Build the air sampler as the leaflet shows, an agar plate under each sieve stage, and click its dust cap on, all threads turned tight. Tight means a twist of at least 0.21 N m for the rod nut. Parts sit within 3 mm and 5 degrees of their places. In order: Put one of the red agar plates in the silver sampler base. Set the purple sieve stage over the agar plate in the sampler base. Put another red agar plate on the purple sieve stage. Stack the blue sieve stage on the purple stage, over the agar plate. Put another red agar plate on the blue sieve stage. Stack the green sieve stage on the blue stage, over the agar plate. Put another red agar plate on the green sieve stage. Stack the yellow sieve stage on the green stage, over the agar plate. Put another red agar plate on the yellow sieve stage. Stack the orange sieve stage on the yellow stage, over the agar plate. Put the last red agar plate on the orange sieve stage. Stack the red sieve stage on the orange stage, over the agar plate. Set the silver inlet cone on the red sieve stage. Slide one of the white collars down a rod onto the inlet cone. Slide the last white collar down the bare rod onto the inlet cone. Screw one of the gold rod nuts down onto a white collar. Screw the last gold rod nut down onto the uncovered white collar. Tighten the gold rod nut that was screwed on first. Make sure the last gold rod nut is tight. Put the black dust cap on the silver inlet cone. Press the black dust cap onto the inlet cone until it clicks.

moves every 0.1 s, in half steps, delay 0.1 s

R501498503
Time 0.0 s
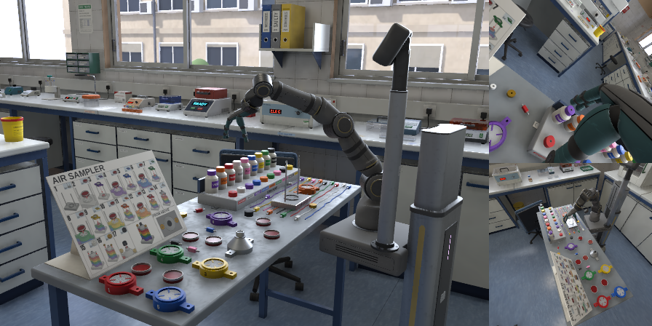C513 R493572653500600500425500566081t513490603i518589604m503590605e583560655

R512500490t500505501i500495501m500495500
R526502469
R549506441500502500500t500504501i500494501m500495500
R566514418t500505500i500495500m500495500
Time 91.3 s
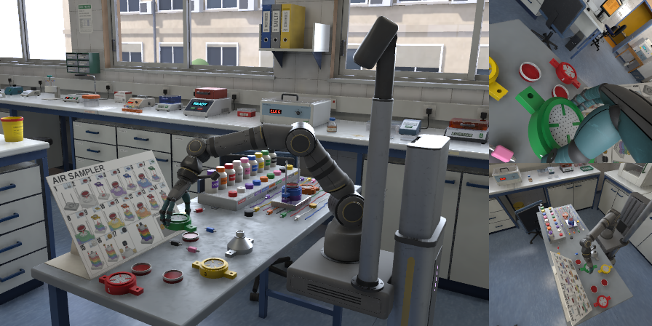C513 R453617579499600500436500423073t513498604i518584605m503583605e542560591

R574418601501538498500
R578430607501538498500
R583442611501536498500
R584452615500536500500
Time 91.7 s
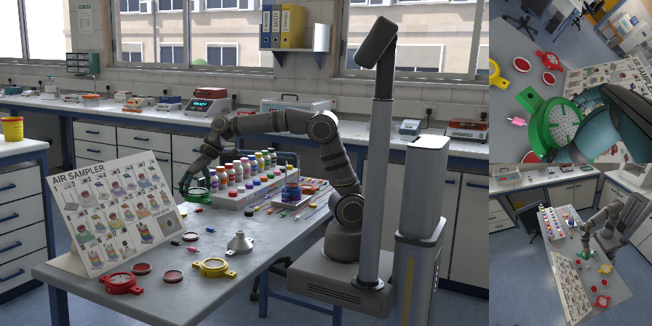C513 R468601600500600500418500443073t513498604i518584605m503583605e563550595

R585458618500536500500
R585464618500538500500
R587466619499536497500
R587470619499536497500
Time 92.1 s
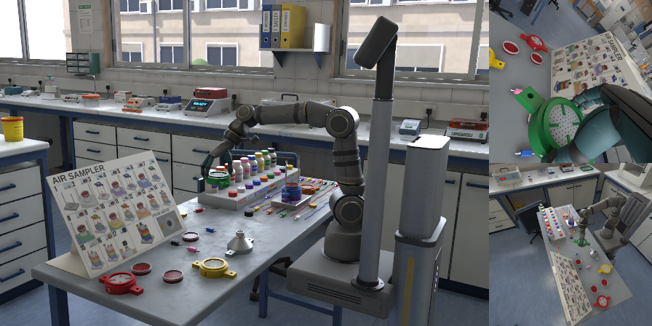C513 R484594621499600500407499463073t513498604i518584605m503583605e576548597

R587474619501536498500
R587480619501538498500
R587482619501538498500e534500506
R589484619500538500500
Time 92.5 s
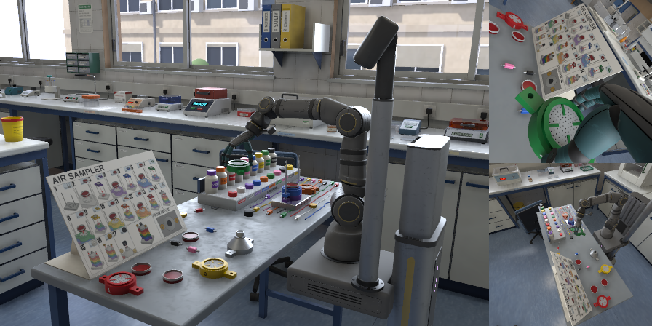C513 R498591639500600500401500483069t512501605i518583605m503582606e582548597

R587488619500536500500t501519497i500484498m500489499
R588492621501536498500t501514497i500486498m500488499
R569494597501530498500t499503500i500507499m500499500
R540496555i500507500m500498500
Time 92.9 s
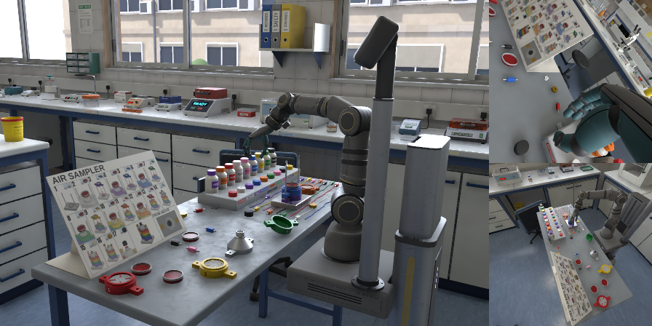C513 R514589661500600499400500506025t514527603i518560605m503569605e585548598

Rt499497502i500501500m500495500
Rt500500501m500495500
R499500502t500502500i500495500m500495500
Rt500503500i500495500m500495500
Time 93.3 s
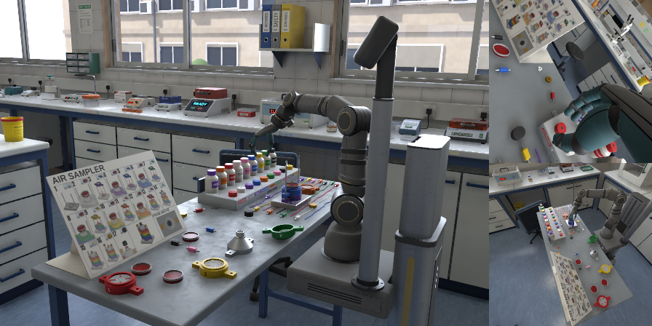C513 R517588665500600500401500511028t513524605i518564605m503566605e584548599

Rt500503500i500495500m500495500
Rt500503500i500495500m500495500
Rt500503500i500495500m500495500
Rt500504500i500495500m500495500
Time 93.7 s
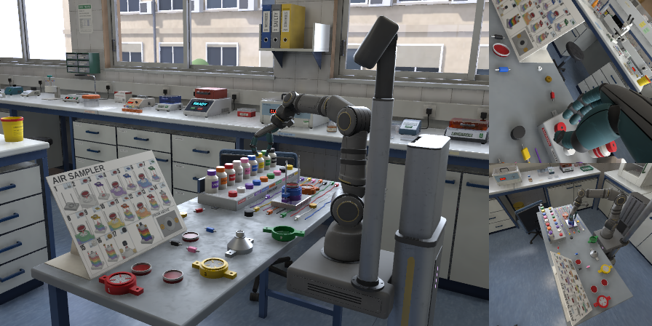C513 R517588665500600500401500511018t513528604i518557605m504559605e583548599

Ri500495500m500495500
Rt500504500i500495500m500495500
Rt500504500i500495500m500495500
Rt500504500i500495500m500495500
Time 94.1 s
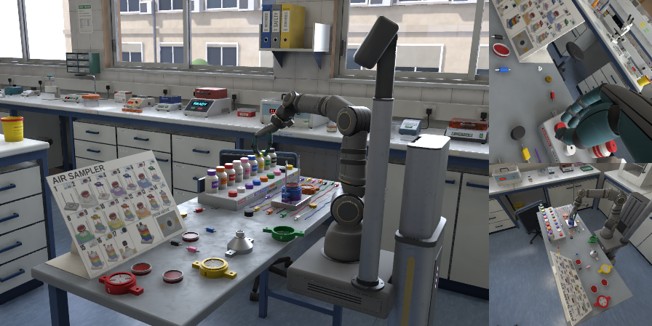C513 R517588665500600500401500511007t513532605i518551605m504553605e583548599

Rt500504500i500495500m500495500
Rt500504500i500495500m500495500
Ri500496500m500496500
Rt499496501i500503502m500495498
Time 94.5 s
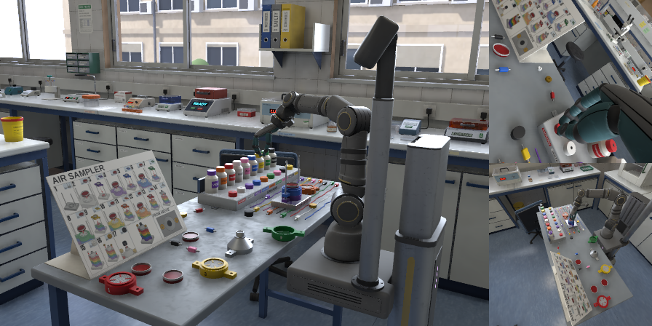C513 R517588665500600500401500511000t513536605i518547606m504548605e583548599

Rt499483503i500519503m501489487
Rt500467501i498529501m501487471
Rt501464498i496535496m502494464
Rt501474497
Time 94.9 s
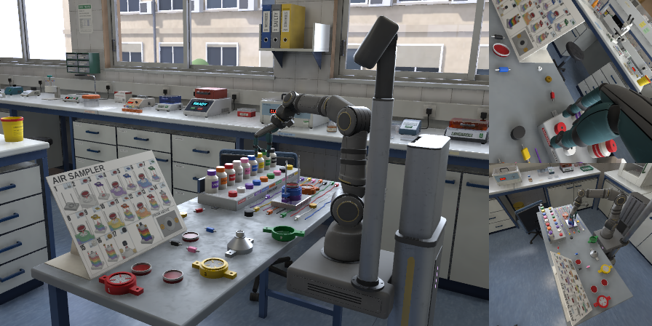C513 R517588665500600500401500511032t513508607i516573608m505533576e583548599

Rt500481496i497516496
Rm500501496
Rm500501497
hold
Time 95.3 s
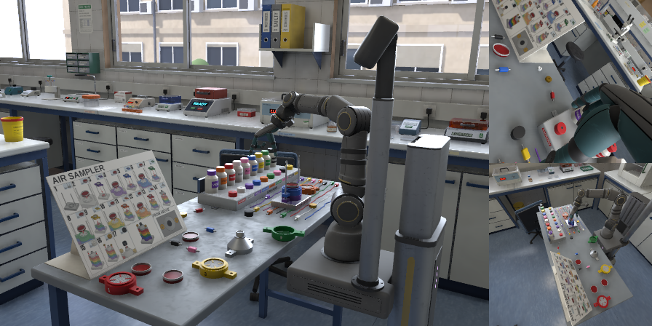C513 R517588665500600500401500511060t513490603i513589604m505536563e583548599

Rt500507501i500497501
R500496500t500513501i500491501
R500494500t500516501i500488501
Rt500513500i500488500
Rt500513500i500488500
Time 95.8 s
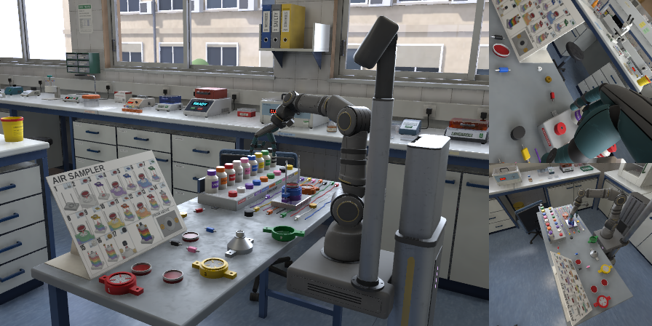C513 R517588665500600500401500511044t513501604i513579605m505537563e584548599

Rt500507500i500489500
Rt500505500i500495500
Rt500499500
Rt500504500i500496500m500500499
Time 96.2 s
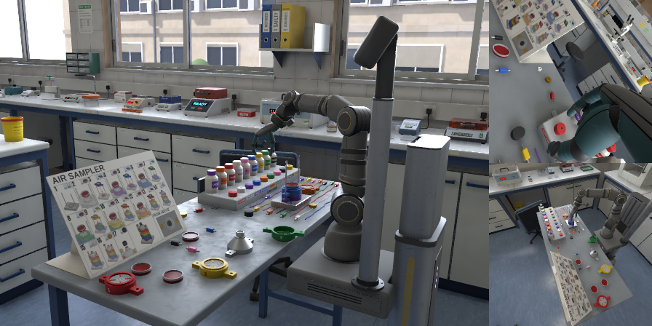C513 R517587665500600500401500511026t513513604i513567605m505537563e584548599

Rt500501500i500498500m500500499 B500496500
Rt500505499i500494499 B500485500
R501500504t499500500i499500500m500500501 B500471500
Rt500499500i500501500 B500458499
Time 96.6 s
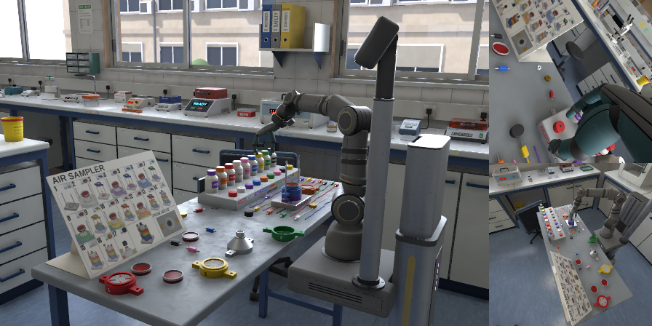C513 R519587668500600500401500510021t513516604i513563605m505537562e585548601

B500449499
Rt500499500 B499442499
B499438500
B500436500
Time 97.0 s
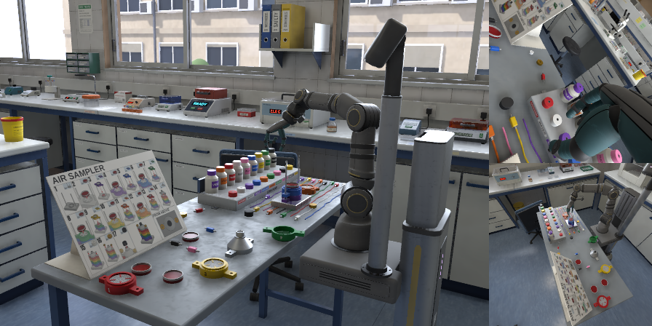C513 R533587691500600500401500511024t513514604i513565605m505537563e599548624

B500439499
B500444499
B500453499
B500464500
